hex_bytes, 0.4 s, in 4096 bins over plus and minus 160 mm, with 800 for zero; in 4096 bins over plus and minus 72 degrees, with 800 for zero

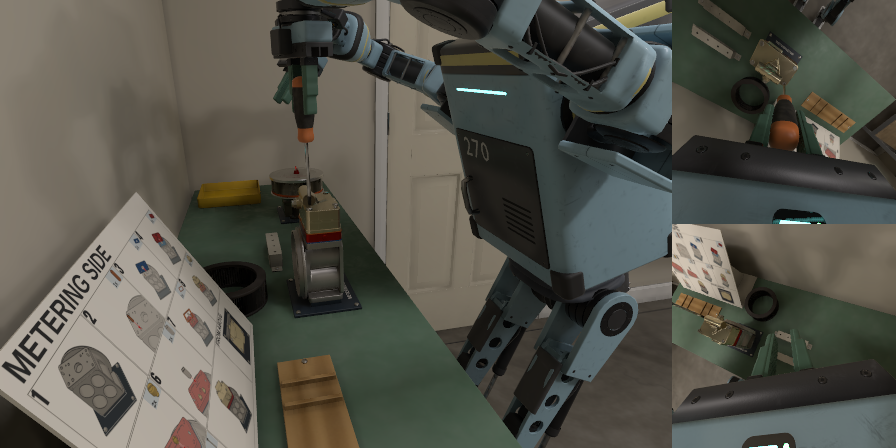R -122 63 1013, -46 76 -45, -70 0 71, 20. L -53 59 717, 0 100 0, 54 0 -84, 29. Base. Camera 1276, -1 35 94, 100 3 0

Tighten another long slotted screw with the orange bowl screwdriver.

800800800800800800D287FE7F27FB80380024AE61800800800
